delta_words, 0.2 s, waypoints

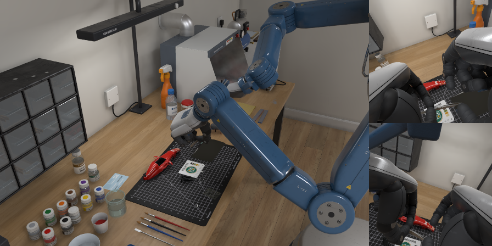R 74 632 1029, -29 93 -24, -85 -13 51, 14, tips 24 41 154, 25 92 156, 9 61 106, -14 57 94, -31 55 85. L 41 665 984, 28 93 24, 88 -14 -46, 0, tips 25 -55 154, 27 -74 157, 9 -64 88, -14 -61 79, -31 -59 72. Camera 1568, -1 51 86, 100 1 0

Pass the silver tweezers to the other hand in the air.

R left 7 down 22 near 7 tipaway 0 close 1t500500500i500500500m500500500r500500500l500500500 L right 1 tipaway 0 open 1t501496498i501504497m500500500r500500501l501500501
